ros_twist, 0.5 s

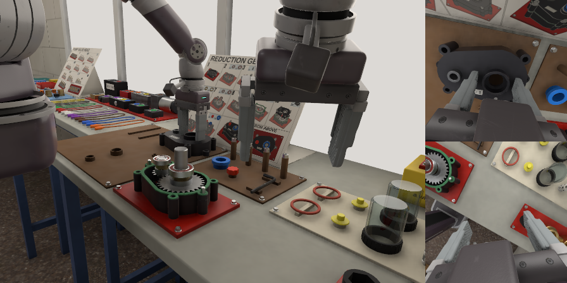R 309 -430 1057, 23 19 -95, 65 -76 0, 94. L 534 21 935, 0 0 -100, 1 -100 0, 63. Base. Camera 13 -607 1168, 66 69 -30, 73 -69 3

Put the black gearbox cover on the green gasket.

right_twist: {linear: {x: 0.000, y: 0.000, z: 0.000}, angular: {x: 0.00, y: 0.00, z: 0.00}}
right_gripper: {position: 0.094}
left_twist: {linear: {x: -0.001, y: -0.001, z: 0.004}, angular: {x: 0.00, y: 0.01, z: 0.00}}
left_gripper: {position: 0.038}
cmd_vel: {linear: {x: 0.000, y: 0.000}, angular: {z: 0.000}}
